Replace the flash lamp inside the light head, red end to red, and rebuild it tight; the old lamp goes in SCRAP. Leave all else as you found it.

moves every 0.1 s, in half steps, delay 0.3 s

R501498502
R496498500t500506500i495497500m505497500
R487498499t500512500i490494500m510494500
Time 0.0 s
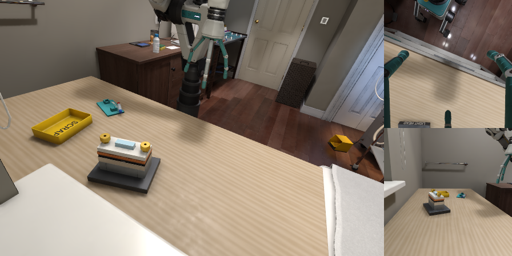C534 R521563441500600500581500441175t500404700i583548700m417548700e448465490

R468496496t500512500i490494500m510494500
R445494493t500511500i491495500m509495500
R419490489t500511500i490495500m510495500
R398488485t500511500i491495500m509495500e426502525
R381488481t500511500i491495500m509495500e417504531
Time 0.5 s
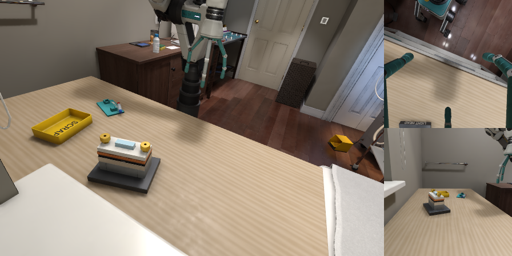C534 R519563441500600500581500441156t500416700i573542700m427542700e446465491

R374488479t500511500i491494500m509494500e419504534
R372488480t500511500i491494500m509494500e420506536
R370488481t500511500i490494500m510494500
R372486480t500511500i490495500m510495500
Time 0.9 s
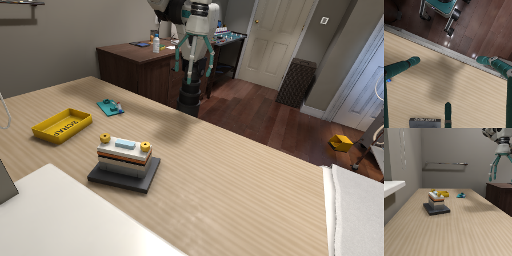C534 R505561438500600500581500441129t500430700i562536700m438536700e435465494

R372488480t500511500i490495500m510495500
R372488480t500512500i490494500m510494500e435516536
R372488480t500512500i490494500m510494500e439516536
R381486481t500512500i490494500m510494500e449514533
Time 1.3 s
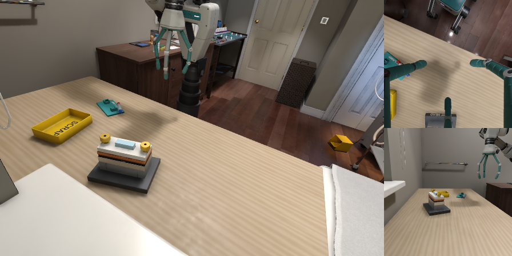C534 R484560434501600500581500442100t500445700i549528700m451528700e422466500

R395488482t500512500i489494500m511494500e456518525
R418492487t500512500i489494500m511494500e468514518
R441494490t500513500i489494500m511494500
R465494495t500506500i490494500m510494500
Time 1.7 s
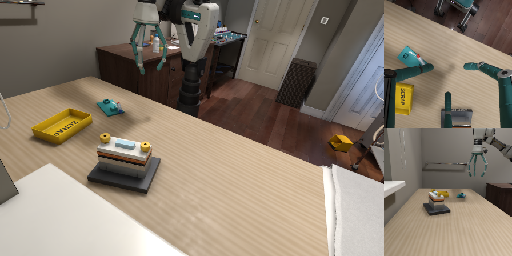C534 R463558430501600500581499441070t500461700i537521700m463521700e412469505

R484496498t500504500i495497500m505497500
Rt500503499i498498499m502498499
Rt500509498i492495497m508495497
Rt500501500i499499500m501499500
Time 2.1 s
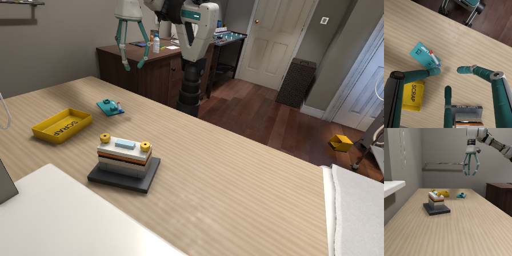C534 R451557428501600500581500442038t500476700i523513700m477513700e407470508

hold
Rt500496501
hold
R504496500t500499500
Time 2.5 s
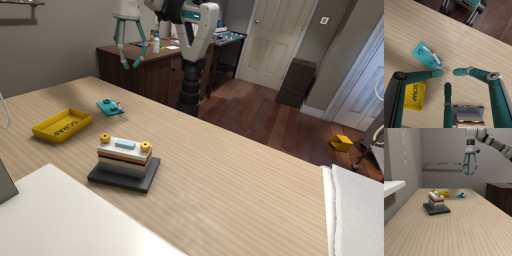C534 R450557428500600500581500441024t500482699i516509698m484509698e407471508

R506496500
hold
hold
hold
hold
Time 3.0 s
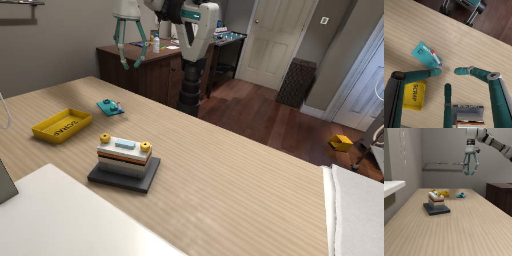C534 R450557428500600500581500441032t500478700i519511700m481511700e407470508

B501503502
B504512509
B509525517
B513538526
R516500491 B516548533
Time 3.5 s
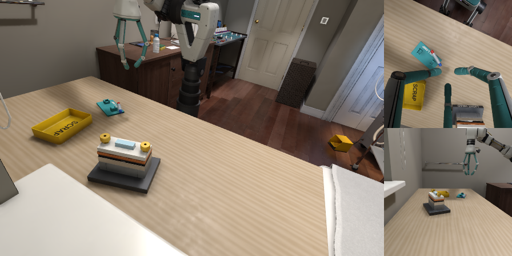C534 R451556428500600500581500442032t500478700i519511700m481511700e408470507

B518555538
B519558540
B519557541
B518553539
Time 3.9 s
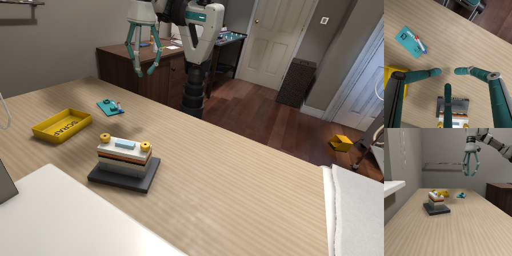C534 R469557411501600500585500448032t500478700i519511700m481511700e422471485

B516547535
B513539528
B510528521
B506515512
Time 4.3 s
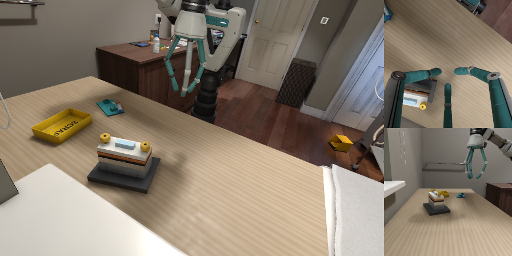C534 R505557384500600500591501459032t500478700i519511700m481511700e446470454

hold
hold
hold
hold
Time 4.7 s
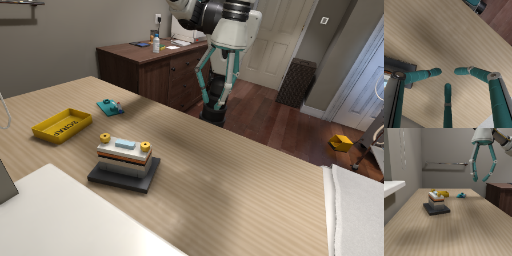C534 R524557372499600501594501465032t500478700i519511700m481511700e459470440

hold
hold
hold
hold
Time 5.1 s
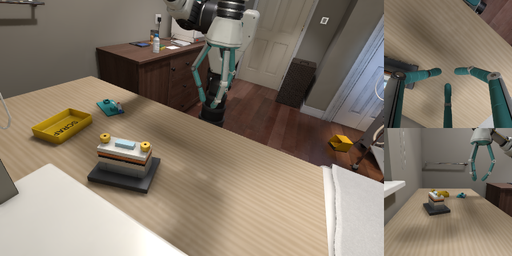C534 R521556374500600500594500465032t500478700i519511700m481511700e459470440

hold
hold
R494500496500514500500
R485504489500530500500
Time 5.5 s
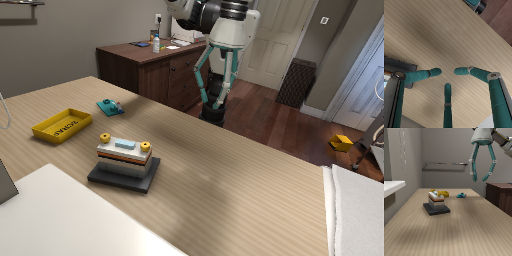C534 R522556373500600500594500465032t500478700i519511700m481511700e460470439

R472506479500562500500
R460510473500588500500e503492503
R456510469500612500500e510484504
R454512467501624502500e516484502
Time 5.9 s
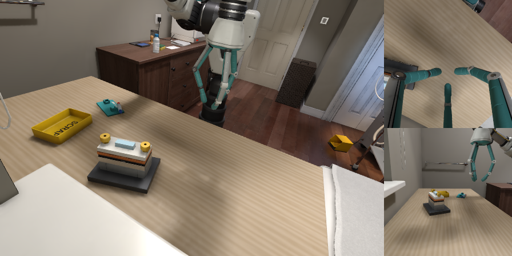C534 R521557373500600500591500459032t500478700i519511700m481511700e459470439

R454512467501630502500e520484500
R454512467499632503500e518486501
R452512468498632501500e519486499
R452510468498632501500e521488498
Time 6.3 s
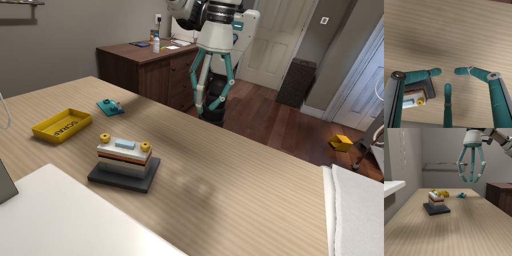C534 R514559368500600501556500417032t500478700i519511700m481511700e460468440

R452510468498632501500e524490494
R454512467500634500500e515504489
R454512467500634500500e507514486
R454512467500634500500e491530484
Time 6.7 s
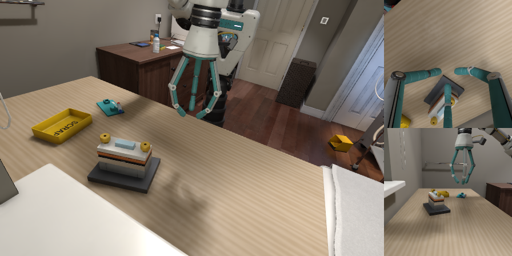C534 R507561362500600500487500401032t500478700i519511700m481511700e464465440

R454512467501632502500e492534482
R452512468501632502500e490538481
R452512468499632503500e490538481
R454512467499632503500e492538482
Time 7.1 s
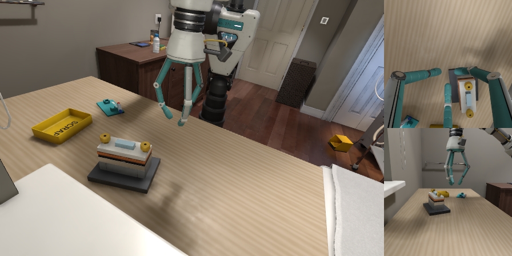C534 R499563357501600500423501436032t500478700i519511700m481511700e465466439

R454512467499630503500e502530484
R454512469500622500500e513522484
R460510473498600501500
R466506477498572501500
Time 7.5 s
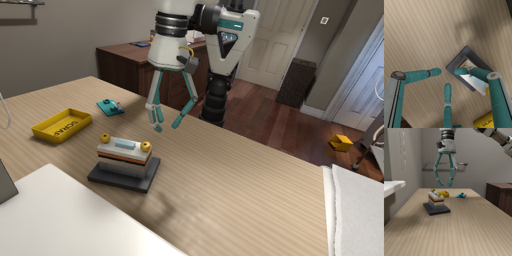C534 R491566351500600500400500504032t500478700i519511700m481511700e464472436

R479504487499544503500
hold
hold
R503498501500502500500
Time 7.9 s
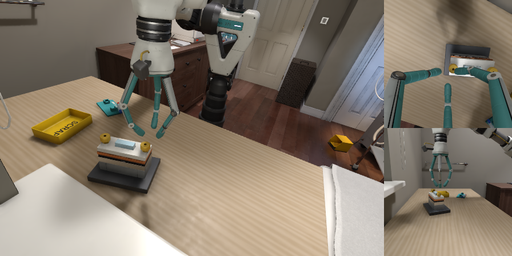C534 R484568346500600500419500559032t500478700i519511700m481511700e466474434

hold
hold
R500506504500508500500
R497518508500516500500
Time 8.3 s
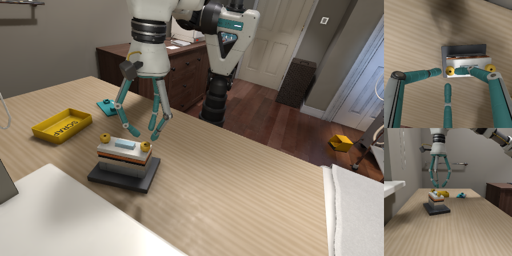C534 R482568345500600500425500567032t500478700i519511700m481511700e466475434

R495538509500518500500
R497552508500514500500
R498552505
R501540502t500503500i497499500m503499500
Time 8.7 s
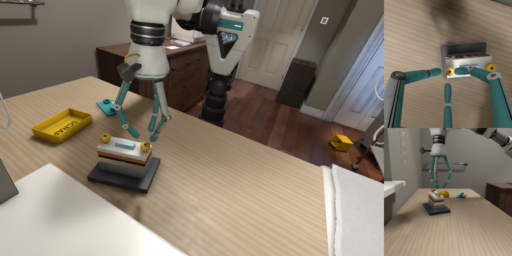C534 R482570345500600500429500570032t500478700i519511700m481511700e466475434

R501524502t500505500i495498500m505498500
Rt500505500e505508496
R503504501t500505500i496497500m504497500
Rt500505500i496497500m504497500
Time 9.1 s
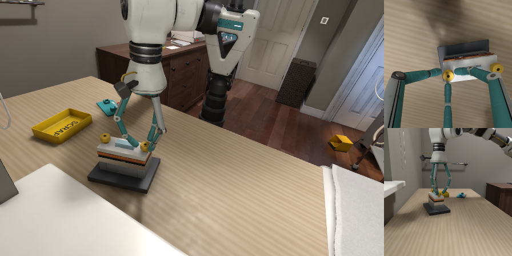C534 R481578346500600500432500573029t500479700i518510700m482510700e465478433

R503500501500492500500t500505498i494496498m506496498
R503500501500484500500t500512495i484490493m517491493
R503500503500470500500t500520492i474485488m526485488
R503498503500460500500t500521492i473484487m528485487
